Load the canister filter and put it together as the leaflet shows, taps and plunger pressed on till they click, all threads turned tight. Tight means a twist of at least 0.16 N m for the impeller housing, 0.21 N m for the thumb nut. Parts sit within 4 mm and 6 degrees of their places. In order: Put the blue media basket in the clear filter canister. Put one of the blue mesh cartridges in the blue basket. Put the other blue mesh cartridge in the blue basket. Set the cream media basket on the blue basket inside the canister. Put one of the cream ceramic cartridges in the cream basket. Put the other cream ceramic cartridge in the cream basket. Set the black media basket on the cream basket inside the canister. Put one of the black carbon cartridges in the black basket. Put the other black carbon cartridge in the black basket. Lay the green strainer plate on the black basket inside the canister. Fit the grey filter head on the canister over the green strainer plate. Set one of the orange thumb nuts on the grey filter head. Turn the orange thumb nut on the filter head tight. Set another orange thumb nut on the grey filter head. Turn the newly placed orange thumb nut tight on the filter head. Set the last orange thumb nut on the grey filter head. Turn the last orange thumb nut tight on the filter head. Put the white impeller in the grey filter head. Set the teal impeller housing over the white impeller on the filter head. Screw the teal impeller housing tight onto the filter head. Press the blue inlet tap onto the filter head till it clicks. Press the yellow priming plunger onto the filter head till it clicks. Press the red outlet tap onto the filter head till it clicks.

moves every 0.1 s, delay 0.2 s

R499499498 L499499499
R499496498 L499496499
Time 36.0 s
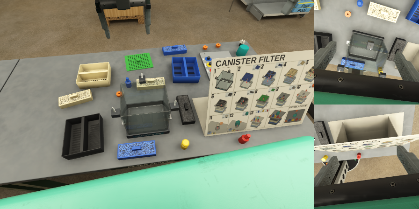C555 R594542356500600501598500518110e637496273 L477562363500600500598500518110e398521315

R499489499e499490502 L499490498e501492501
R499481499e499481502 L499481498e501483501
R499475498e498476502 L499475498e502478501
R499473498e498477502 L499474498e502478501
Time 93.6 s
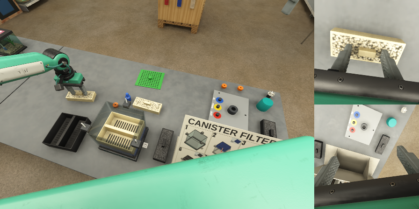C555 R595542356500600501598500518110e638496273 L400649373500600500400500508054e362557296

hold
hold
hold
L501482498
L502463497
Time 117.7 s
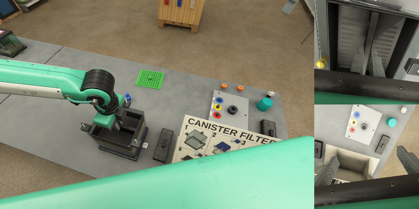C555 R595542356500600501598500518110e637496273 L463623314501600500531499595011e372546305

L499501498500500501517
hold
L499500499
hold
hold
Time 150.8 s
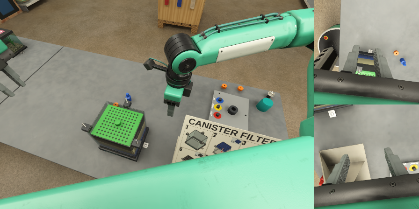C555 R516608327499600501532500595066e609544337 L398580323500600500531500595028e340537251

R564513514500501499500e554507448
R564514514
R563514514500501500500
R563516514500502500500
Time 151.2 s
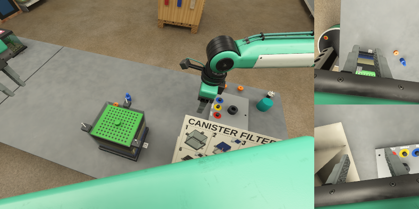C555 R543614333500600500533500594066e634549316 L398580323500600500531500595028e339537251

R562517514
R562518514
R560520513500501499500
R556522513
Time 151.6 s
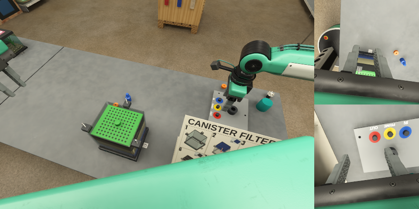C555 R571621339499600500535501594066e650553291 L398580323500600500531500595028e339538251

R545523510
R529520506501501500500
R515512503
hold
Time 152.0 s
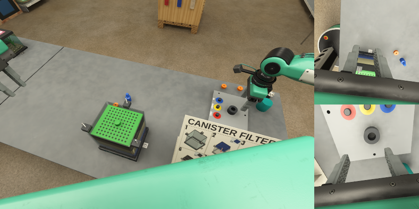C555 R594630344500600499536501593066e655554277 L398580323500600500531500595028e339538252

hold
hold
hold
hold
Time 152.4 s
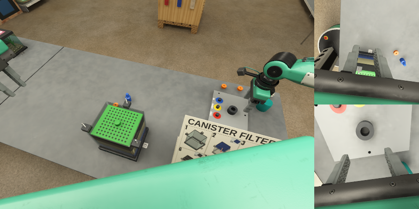C555 R598634345500600500537500593066e655555276 L398580323500600500531500595028e339538252

R498499500
hold
hold
hold
R490510503
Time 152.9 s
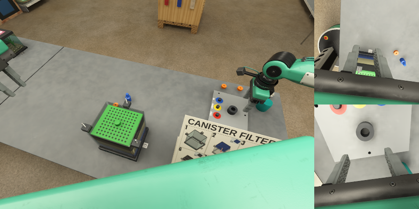C555 R598634345500600500537500593066e655555276 L398580323500600500531500595028e339538252

R481522507
R482530506500499500500
R489532504
R496529500e494503517
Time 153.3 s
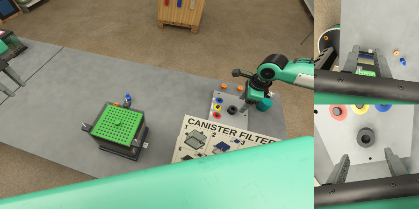C555 R594638347500600500537500593066e653556282 L398580323500600500531500595028e339538252

R499525498
R500514499
hold
hold
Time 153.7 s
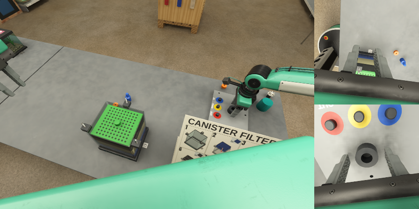C555 R591651348500600500536500593066e651557288 L398580323500600500531500595028e339537251

hold
R500499499500500500464
hold
hold
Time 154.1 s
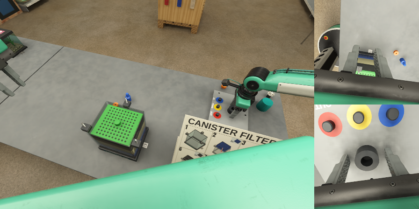C555 R591652348500600500536500593064e651557289 L398580323500600500531500595028e339537251

hold
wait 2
R500483499
R499465500
R495449500500498500500
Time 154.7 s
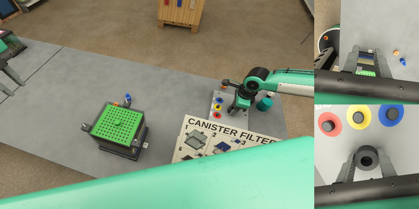C555 R591652348500600500536500593042e651557289 L398580323500600500531500595028e339537251

R490440499500496500500
R483437499501494500500
R478439500501491500500
R472443499500488500500
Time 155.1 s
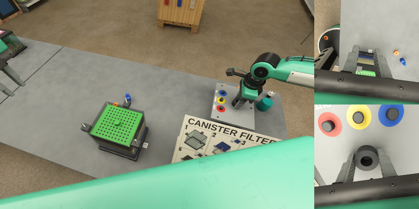C555 R589633348500600500533500594042e652555284 L398580323500600500531500595028e339537251

R466446498500486500500e489487525
R460449497500484500500e485483531
R456452495500482500500
R453456492500481500500
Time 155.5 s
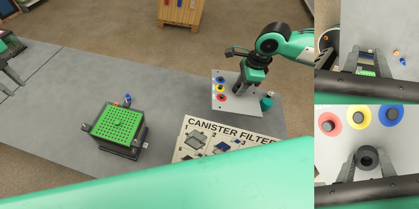C555 R578610348500600500518500598042e650551290 L398580323500600500531500595028e339537251

R450460490500479501500
R448465488500477501500
R448469486500477500500
R446472482500476500500e462478540
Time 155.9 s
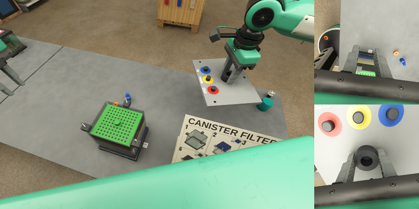C555 R558591345500600500489500599042e641543305 L398579323500600500531500595028e339537251

R445476479500475501500e457478538
R446480476500475501500e455480535
R447484473500475501500e451482533
R447488469500474501500e447484531
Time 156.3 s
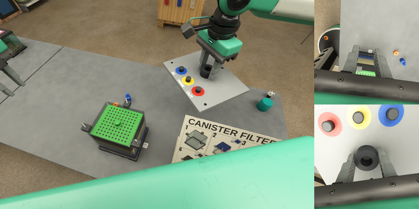C555 R535580338501600500454500589042e626534322 L398580323500600500531500595028e340537251

R447491466500473501500e444486529
R449496463500473501500e441490526
R452502463500475501500e441493522
R458511463499477500500e443499519
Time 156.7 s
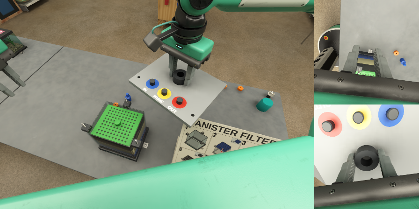C555 R512575326500600500423500564042e603527336 L398580323500600500531500595028e340537251

R465519468499481500500e448505515
R480532480499488501500e468516511
R493541491e486523508
R501541497
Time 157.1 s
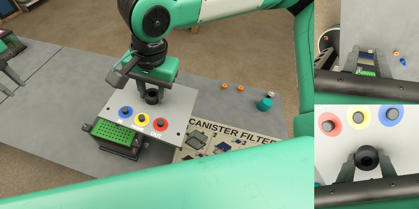C555 R494579311501600500406501535042e579525344 L398580323500600500531500595028e340537251

R503532499500500500500
R502517499
R501504499
hold
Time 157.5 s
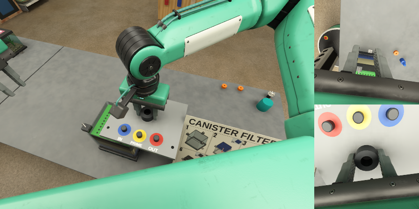C555 R491596309500600500405500531042e575534347 L398580323500600500531500595028e340537251

hold
hold
hold
hold
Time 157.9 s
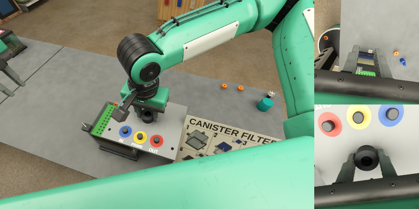C555 R491598309501600500405501531042e575535348 L398580323500600500531500595028e340537251

R502498499
hold
hold
R502498499
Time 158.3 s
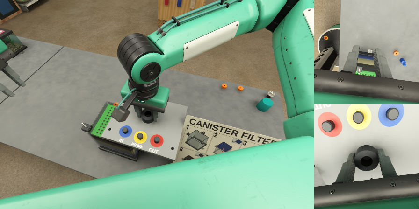C555 R491598309501600500405501531042e575535348 L398580323500600500531500595028e340537251

hold
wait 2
R487499504
R472499509
R462498512
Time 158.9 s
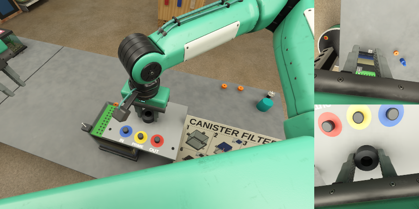C555 R491598310501600500405501531042e575535348 L398580323500600500531500595028e340537251

R459498514500500501500
R459499514e467501501
R463500512e469502500
R474505508e477505500
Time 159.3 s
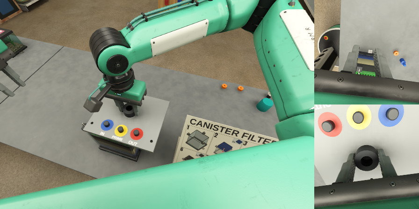C555 R475598316501600499405501531042e563536349 L398580323500600500531500595028e340537251

R487511504e486508500
R496513501e495509501
R500512500e498508501
R501506499
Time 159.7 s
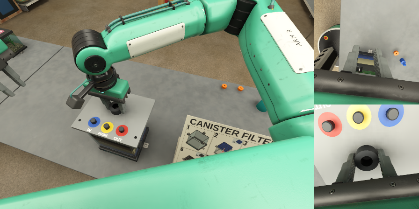C555 R465602319500600500405500531042e552538349 L398580323500600500531500595028e340537251

R501501499
hold
hold
R501504499
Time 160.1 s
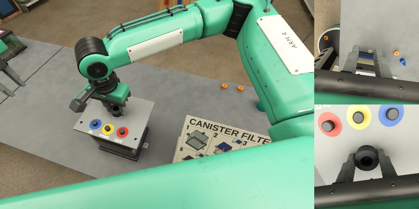C555 R464605319500600500405500531042e552540349 L398580323500600500531500595028e340537251

R501510499
R501512499
R501508499
R501503499
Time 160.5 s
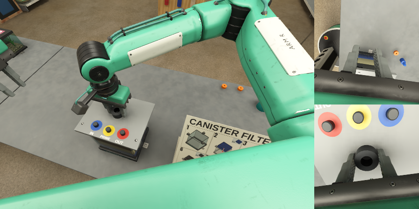C555 R464608319500600500405500531042e551542350 L398580323500600500531500595028e340537251

hold
hold
R501499499500500500514
hold
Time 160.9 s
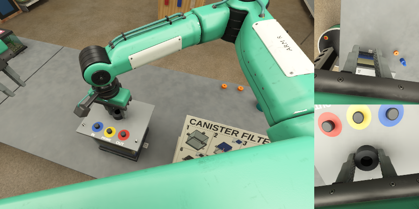C555 R464610319500600500405500531042e551544350 L398580323500600500531500595028e340537251

hold
hold
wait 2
R501484499
R503469500
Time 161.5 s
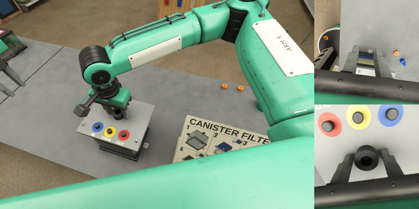C555 R464610319500600500405500531056e551543350 L398580323500600500531500595028e340537251

R513468506
R527477513500502500500
R542489522500503500500e547494499
R553499527500503500500e558499496
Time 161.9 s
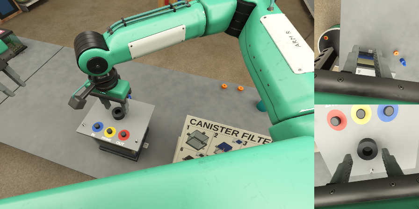C555 R467601320500600500405500531056e555539350 L398580323500600500531500595028e340537251

R558507530500503500500e564507493
R558510530500503500500e563510489
R558512530500503500500
R558514530500503500500
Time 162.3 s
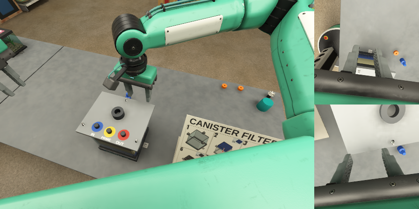C555 R487599331499600500407499536056e578538347 L398580323500600500531500595028e340537251

R557515530500504499500
R557516529500504499500e549510476
R556517529500503500500e548509473
R556517530500503500500e542510473
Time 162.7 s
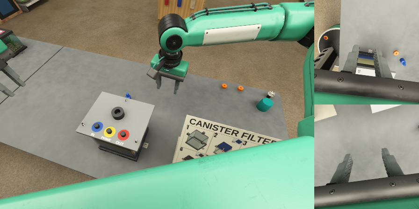C555 R511605344499600500408500540056e604544339 L398580323500600500531500595028e340537251

R556518530501503500500e537512473
R555519529501503500500e532510474
R555520529500503499500e527509476
R554520529500504499500e522509479
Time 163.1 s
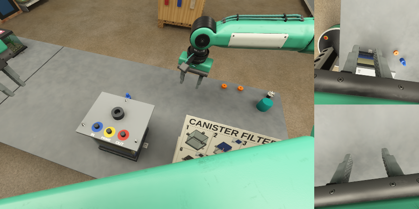C555 R535613357499600500410499544056e623548327 L398580323500600500531500595028e340537251

R555521529500504500500e519509480
R555521529501503500500e517506482
R553523528501503500500
R552524528501503500500
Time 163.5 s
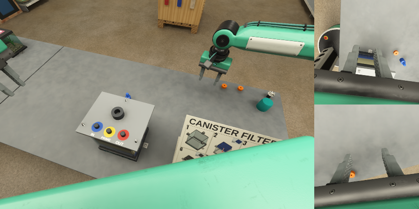C555 R559622370500600499413500549056e634552316 L398580323500600500531500595028e340537251

R552526528501503500500
R549527526501503499500
R538525520500502499500
R525521513500502500500e496504505
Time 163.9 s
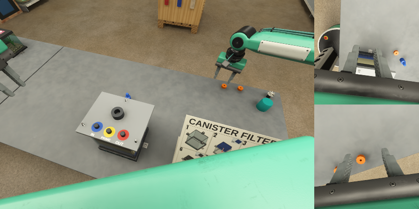C555 R582633382499600500415499553056e638556311 L398580323500600500531500595028e339537251

R511512507501501500500
hold
R499499499
hold
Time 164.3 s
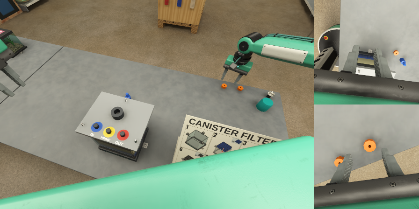C555 R594642389499600500417500555056e637558311 L398580323500600500531500595028e339537251

hold
hold
R499499499
R498498499
hold
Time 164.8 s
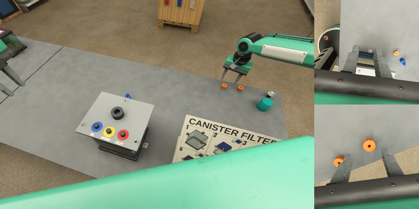C555 R594642389500600500416500555056e638558311 L398580323500600500531500595028e339537251

hold
hold
R497513499500500500490
R495526500
R496529500
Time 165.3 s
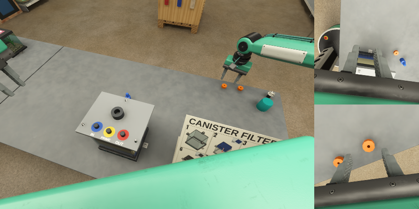C555 R594642389500600500416500555056e637558312 L398580323500600500531500595028e339537251

R498524499
R500514498
hold
hold
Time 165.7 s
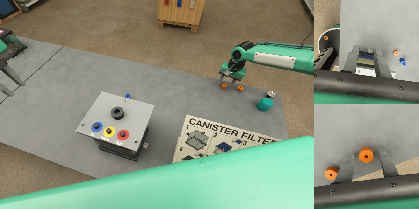C555 R593653389500600500417500555046e635562314 L398580323500600500531500595028e339537251

hold
R500499499500500500472
hold
hold
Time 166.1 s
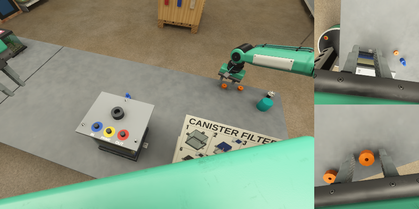C555 R593654389500600500416500555046e635562314 L398580323500600500531500595028e339537251

hold
hold
hold
R497484498500499500500
R491470496500496500500
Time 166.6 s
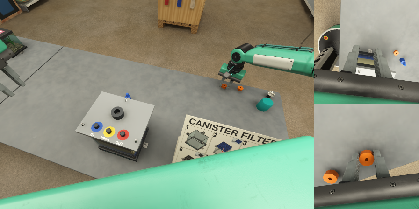C555 R593655389500600500416500555026e635562314 L398580323500600500531500595028e339537251

R477462489500490500500e502486499
R463462482500484500500e500486501
R454464478500480500500e495488507
R450468476500478500500
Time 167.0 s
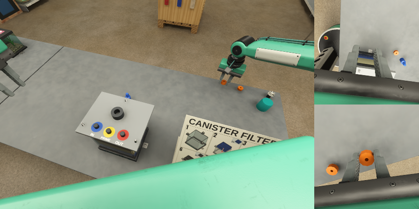C555 R586643386500600500411500546026e636559313 L398580323500600500531500595028e339538251

R449471475499478500500
R448472475499478501500
R448473475499478501500e483492519
R447474474500477500500e479490521
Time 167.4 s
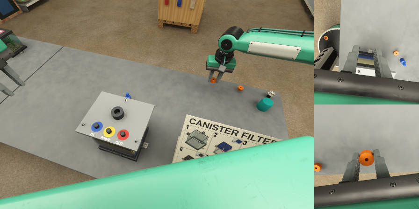C555 R564629376500600500401500516026e634554316 L398580323500600500531500595028e340537251

R446475474500476500500e474489524
R446477474500476500500e471490525
R446477475499477501500e466490526
R447478475499477501500
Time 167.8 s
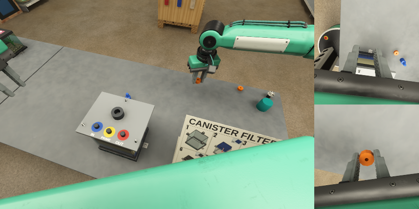C555 R541619366500600500402500481026e626550325 L398580323500600500531500595028e339537251

R447479474500477500500
R446480473500476500500
R447481474500477500500e454489523
R446481474500476501500e450488521
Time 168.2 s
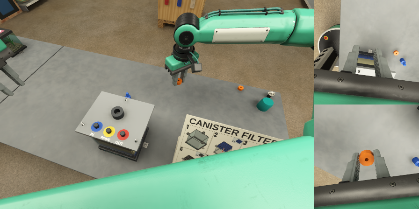C555 R518609355501600500414501448026e610546336 L398579323500600500531500595028e340537251

R445482474500476501500e446491519
R446485474499476501500e445492515
R446487474500476501500
R448490475500477501500
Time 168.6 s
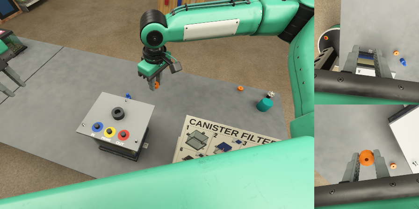C555 R494602345500600500438500421026e590542345 L398580323500600500531500595028e340537251

R458496479500482500500
R472503485500488500500
R488504493500494501500
R498501498
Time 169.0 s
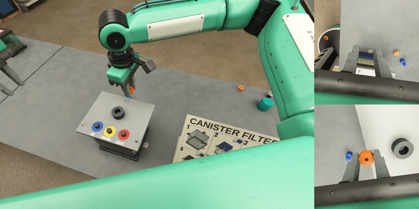C555 R474599335501600500465501406026e567539349 L398580323500600500531500595028e340537251

hold
R501499499
hold
hold
